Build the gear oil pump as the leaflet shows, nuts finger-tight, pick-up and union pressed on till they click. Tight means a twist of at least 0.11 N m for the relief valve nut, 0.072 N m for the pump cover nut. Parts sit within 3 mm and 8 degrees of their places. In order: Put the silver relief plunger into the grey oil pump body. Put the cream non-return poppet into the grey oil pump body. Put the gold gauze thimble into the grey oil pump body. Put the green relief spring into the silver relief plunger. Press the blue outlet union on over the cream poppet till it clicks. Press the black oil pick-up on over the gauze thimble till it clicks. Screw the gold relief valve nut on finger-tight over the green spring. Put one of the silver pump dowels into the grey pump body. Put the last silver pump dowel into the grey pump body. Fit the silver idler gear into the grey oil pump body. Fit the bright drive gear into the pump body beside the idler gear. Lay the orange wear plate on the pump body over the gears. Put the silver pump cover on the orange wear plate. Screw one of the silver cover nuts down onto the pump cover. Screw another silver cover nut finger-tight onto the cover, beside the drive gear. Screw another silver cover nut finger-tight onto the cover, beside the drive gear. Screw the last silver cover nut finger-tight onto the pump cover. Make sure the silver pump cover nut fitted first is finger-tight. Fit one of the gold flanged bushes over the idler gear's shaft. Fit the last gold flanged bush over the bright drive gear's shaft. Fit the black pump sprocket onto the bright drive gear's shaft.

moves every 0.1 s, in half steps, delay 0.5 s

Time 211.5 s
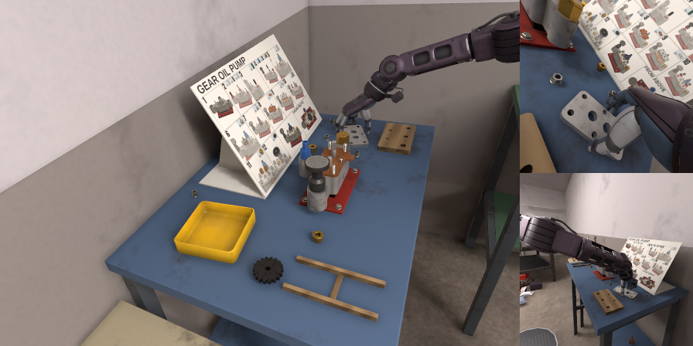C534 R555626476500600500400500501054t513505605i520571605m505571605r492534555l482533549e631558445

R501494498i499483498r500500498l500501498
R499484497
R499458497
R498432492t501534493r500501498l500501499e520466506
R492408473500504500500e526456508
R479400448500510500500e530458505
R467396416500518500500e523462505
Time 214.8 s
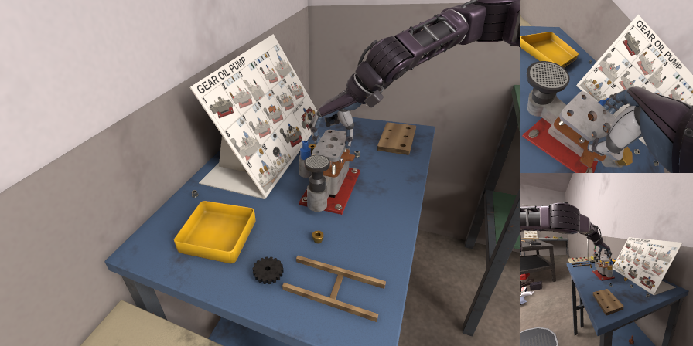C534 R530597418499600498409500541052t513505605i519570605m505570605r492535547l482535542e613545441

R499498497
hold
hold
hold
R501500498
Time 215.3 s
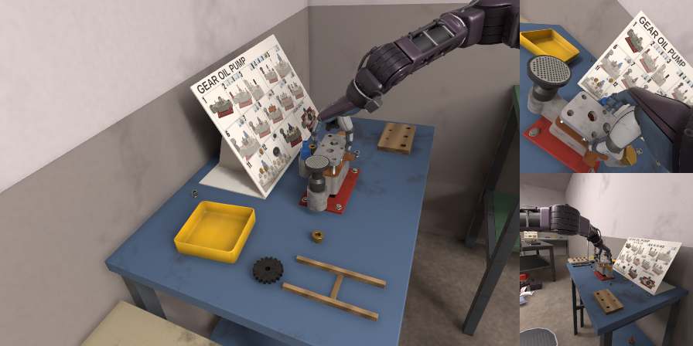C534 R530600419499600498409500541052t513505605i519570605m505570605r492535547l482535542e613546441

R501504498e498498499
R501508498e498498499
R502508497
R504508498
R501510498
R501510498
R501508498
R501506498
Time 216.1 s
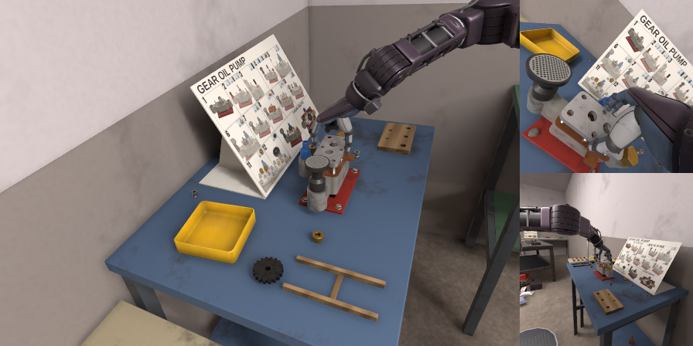C534 R530601419498600498409500541052t513505605i519570605m505570605r492535547l482535542e612546440

R501508498
R502508497
R502508497
hold
hold
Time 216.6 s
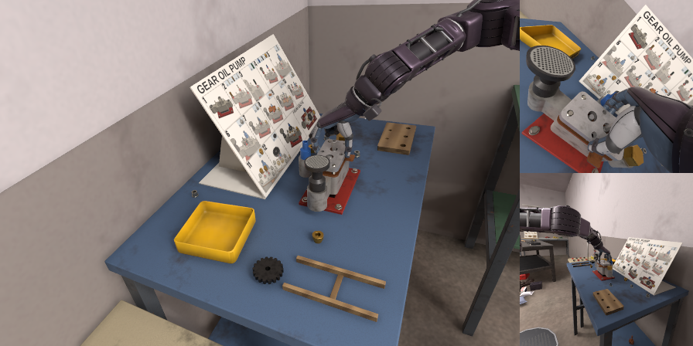C534 R530604419499600498409500541052t512505605i519570606m505570605r492535547l482535542e612547440

hold
Rt501521498i499490499m500489498
Rt500504500i500498500m500498500
Rt500498500i500502500m500502500
Rt500497500i500504500m500504500
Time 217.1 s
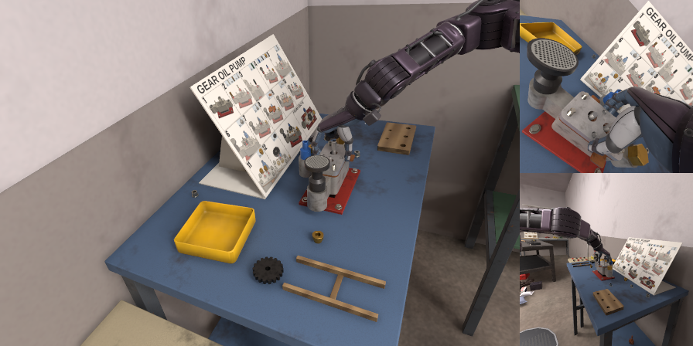C534 R530606419499600498409500541052t512505605i519570606m505570605r492535547l482535542e612548440

Rt500496500i500507500m500507500r500500501l500500501
Rm500506500r500498503l501498502
Rt500499500r500499505l500499503
Rt500501500r500499503l501498504
Rr500500502l500499505
Rr500500502
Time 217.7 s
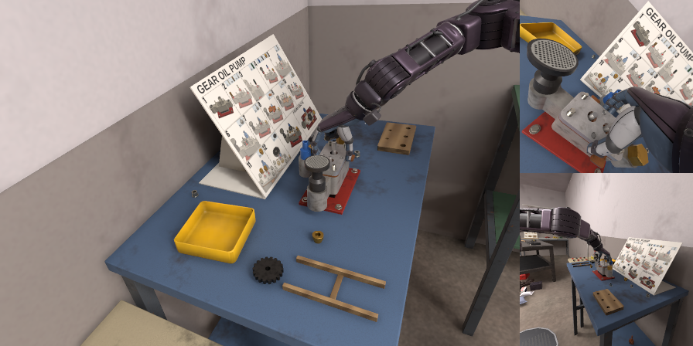C534 R530606419498600498409500541057t512502605i519572606m505572605r492535547l482535542e612548440

Rt500501500
Rr500500502
R499498497r500500502l501500501
R499494497m501501500
R501480498r500500502
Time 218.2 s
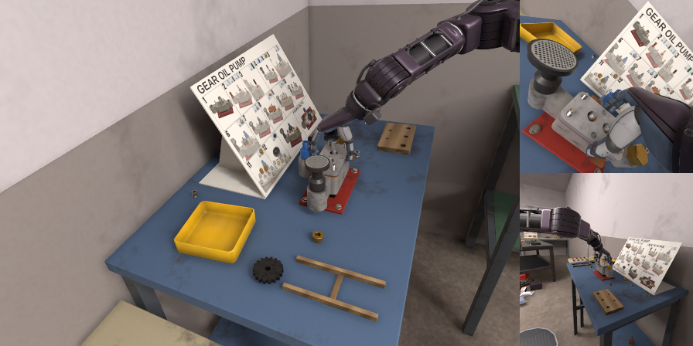C534 R530606419498600498409500541065t512500605i519578606m505577605r492534551l482533547e612548440

R501460498
R506440506
R511426524m499500500
R519426551
R527442578e556476518
R531466583
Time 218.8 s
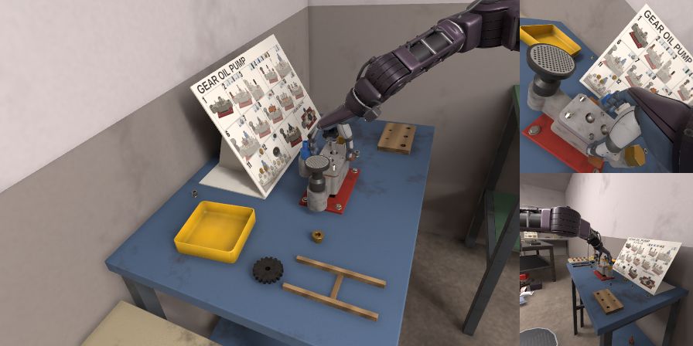C534 R530603419498600498409500541064t512501605i519578606m506578605r492534555l483532550e612548440

R524492562
R512506532
R504508512
hold
hold
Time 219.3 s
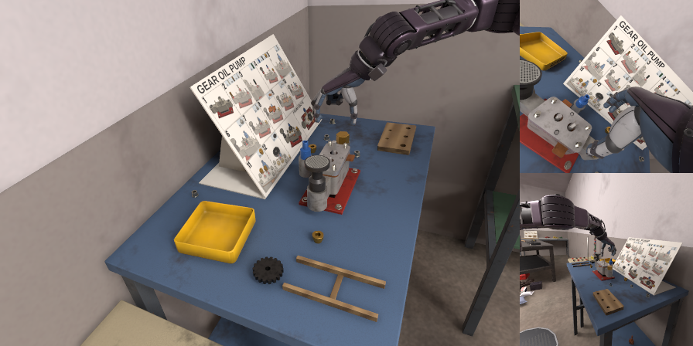C534 R534588431498600498409499541064t512501605i519578606m505578605r492534556l483532550e620542443

hold
B501500502
B506501511
B513503525
B521505540
B527507552
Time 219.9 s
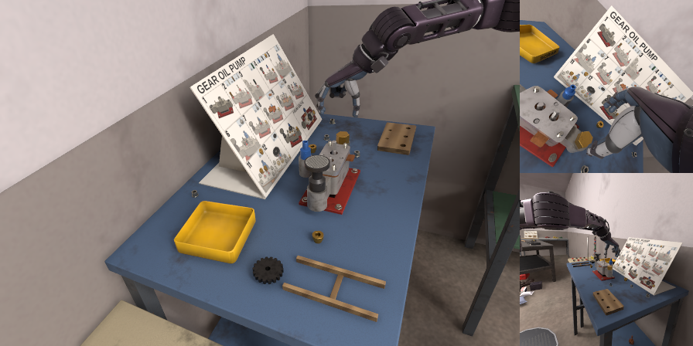C534 R537588438498600498409500541064t512501605i519578606m505578605r492534556l483532550e625542445

B532509563
B535510569
B538510573
B538510573
B536510571
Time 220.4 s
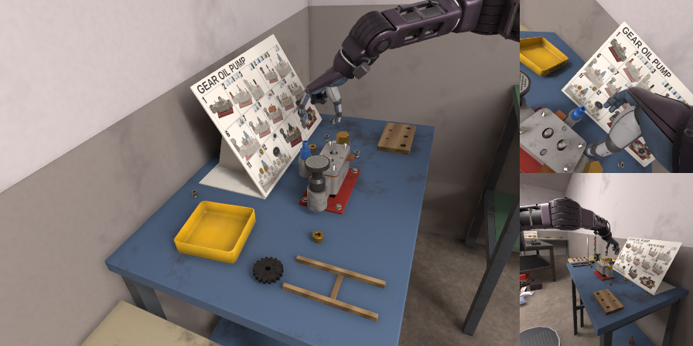C534 R522588427498600498406499533064t512501605i519578606m505578605r492534556l483532550e612542443

B532509564
B527507553
B521505542
B515503529
B507501513
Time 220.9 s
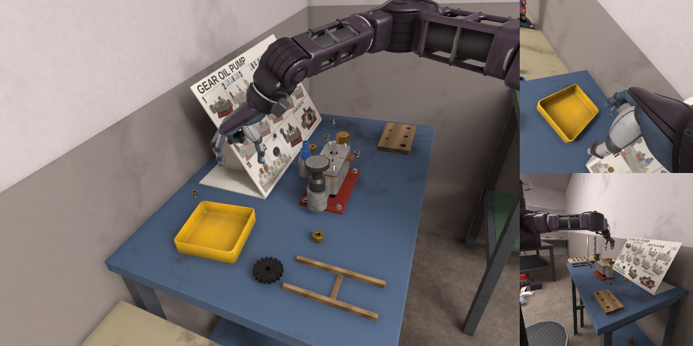C534 R479588389499600497400500508064t512501605i519578606m505578605r492534556l483532550e564542428

hold
hold
hold
hold
R499500497
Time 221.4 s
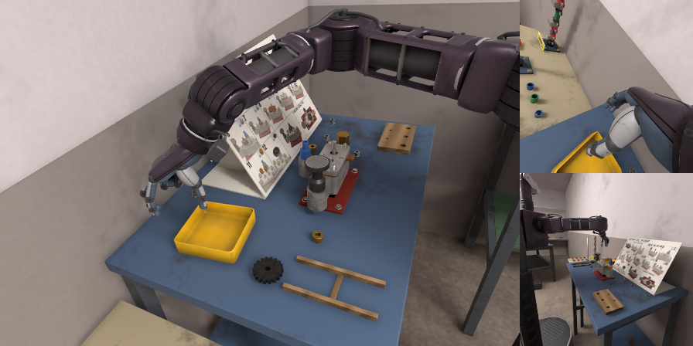C534 R459588360500600497400500491064t512501605i519578606m505578605r492534556l483532550e533542410

Rt500499500i500501500m500497500
Rt500496500i498505500m499485495
Rt500492499i495509499m499466480
Rt500490499i494509499m500465465
Rm502476465
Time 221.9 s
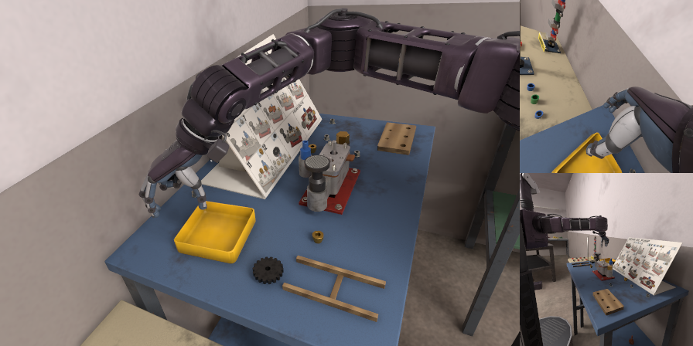C534 R459588360500600497400500492064t512501605i519578606m505578605r492534556l483532550e532542409

hold
Ri499501500
Rm500500497
hold
Rt500507501i499497501
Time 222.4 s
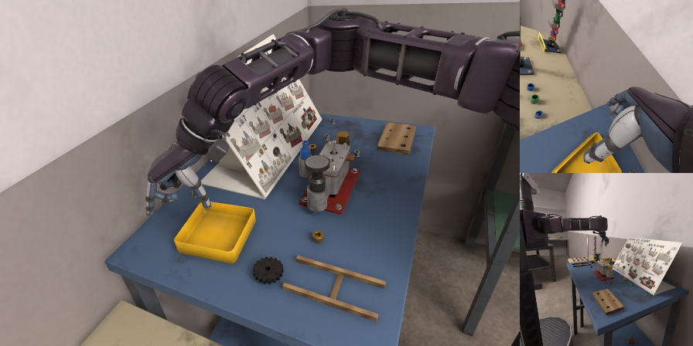C534 R459588360500600497400500492060t512492604i514588604m504541578r492534556l483532550e532542409

R499500504500502500500t500516501i500484501
R499502516500506500500t500515501i500485501
R494510542500518500500t500512500i500489500
R489516572502530501500t500512500i500490500
R482522596503540499500t500513500i500488500
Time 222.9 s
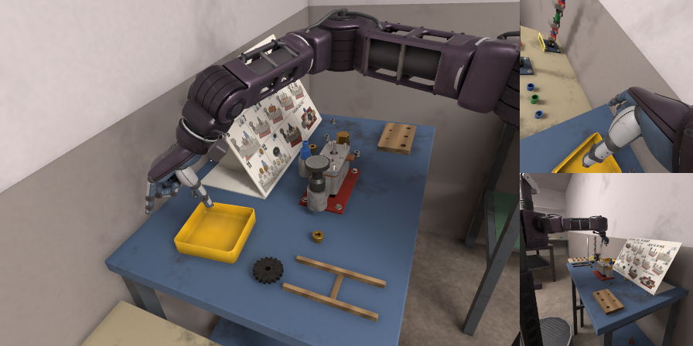C534 R459588360500600497400500492060t512490603i513588604m505537563r492534556l483532550e532542409

R480524609501544498500t500511500i500489500
R479526615501548498500t501506499i501495499m500500499r500500499
R479526618503548499500t500501500i500497500r499500500
R479526618504548501500t501506499i501491499r500500499e500504500
R480526614502546501500t501517496i502481495m500500497r500500498l500500498e491504496
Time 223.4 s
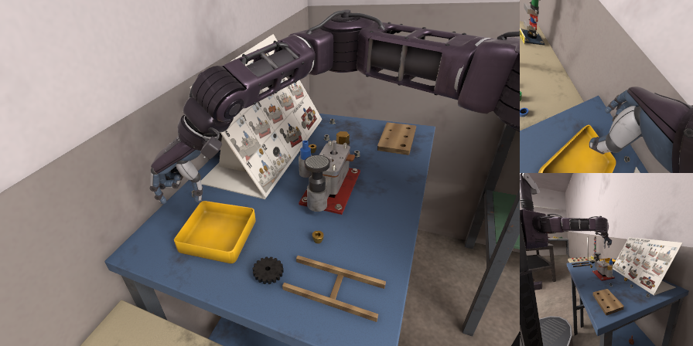C534 R457591371499600498400499506029t512511605i513568606m505537563r492534556l483532550e534543411

R481524605502544501500t500504499i500496499m500499500r500501500l500501500e485506490
R484522593503538499500t499495501i499507501m500500501r500500501e481508485
R489514564504528501500l500500501
R493506536502516501500
R498502513502506501500
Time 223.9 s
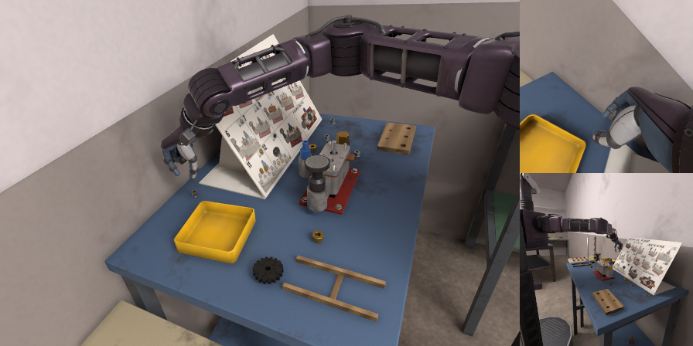C534 R451598401500600499411501546012t513521604i513556605m505537562r492534555l482532550e537546413

hold
hold
hold
hold
hold
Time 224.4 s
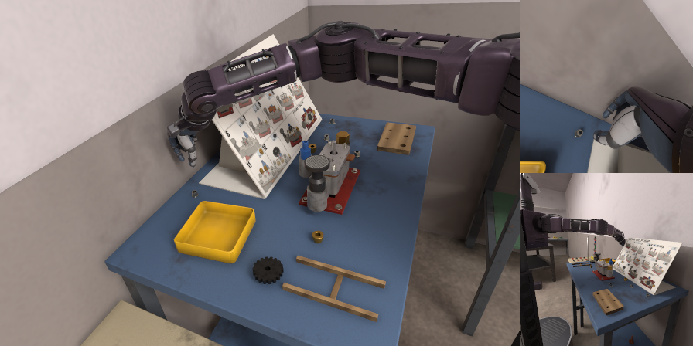C534 R448602418500600499425501566015t512520604i513558605m505537562r492534556l482533550e533547410

R499498497
hold
R501498496
hold
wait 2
R502502501500494500500
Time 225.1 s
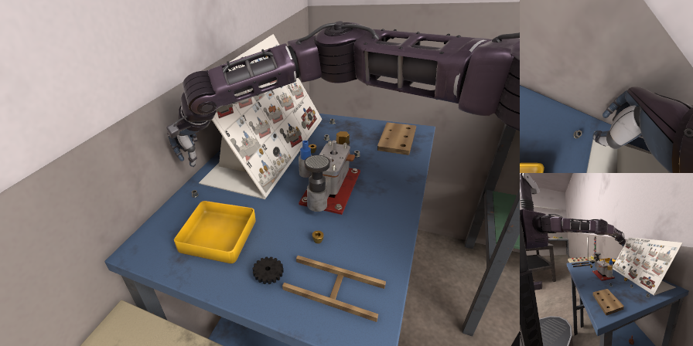C534 R448602419500600500425500566015t512520604i513559605m505537562r492534556l482533550e533547410

R502508501500490500500
R502518501500490500500
R501526498
R501532498
R501534498
R502536497
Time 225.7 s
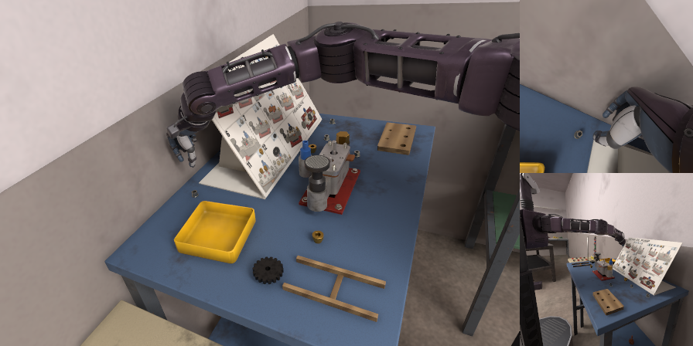C534 R448603419500600500423500564015t512520604i513559605m505537562r492534556l482533550e533547410

R502536497
R501536498
R501534498
R503534499
R503534499
